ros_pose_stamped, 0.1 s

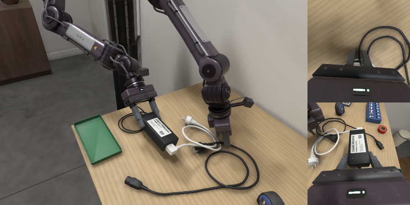R 560 221 104, 64 45 -62, 67 -72 18, 60. L 546 491 32, 2 34 -94, 100 -9 -1, 22. Camera 1105 282 606, -79 -7 -61, -10 100 1
right_pose: {position: {x: 0.5599, y: 0.2210, z: 0.1042}, orientation: {x: -0.823, y: -0.366, z: -0.425, w: 0.083}}
right_gripper: {position: 0.0598}
left_pose: {position: {x: 0.5462, y: 0.4913, z: 0.0317}, orientation: {x: -0.726, y: -0.665, z: -0.126, w: 0.120}}
left_gripper: {position: 0.0218}

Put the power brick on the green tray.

right_pose: {position: {x: 0.5594, y: 0.2211, z: 0.1056}, orientation: {x: -0.822, y: -0.366, z: -0.429, w: 0.085}}
right_gripper: {position: 0.0495}
left_pose: {position: {x: 0.5466, y: 0.4946, z: 0.0209}, orientation: {x: -0.720, y: -0.672, z: -0.127, w: 0.119}}
